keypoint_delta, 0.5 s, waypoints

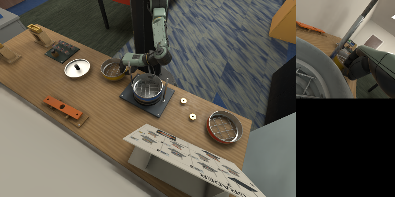R -134 621 537, -41 91 11, -87 -42 24, 0, tips 20 49 148, 27 66 150, 5 63 150, -16 71 145. Base. Camera 656, 0 87 50, 100 0 0

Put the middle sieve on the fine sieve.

R500478500500500500500500500t504529487i499482492m501491495r500497499 B500500500
